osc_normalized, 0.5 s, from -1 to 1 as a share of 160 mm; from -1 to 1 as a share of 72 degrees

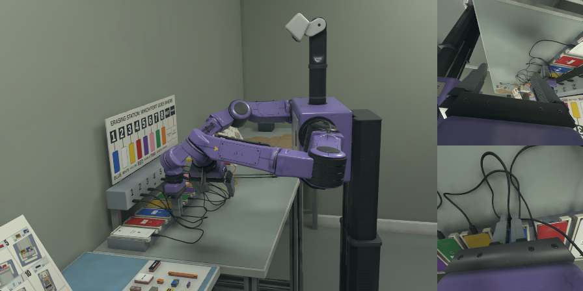R 572 58 56, -2 0 -100, 21 98 0, 11. L 396 330 241, -12 -56 -82, 98 -21 0, 94. Base. Camera 261 1574 691, 9 -97 -24, -100 -8 -5

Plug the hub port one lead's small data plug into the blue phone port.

[0.024, -0.008, 0.001, -0.001, 0.006, 0.000, 1.00, 0.000, 0.000, 0.000, 0.000, 0.000, 0.000, -1.00, 0.000, 0.000, 0.000]
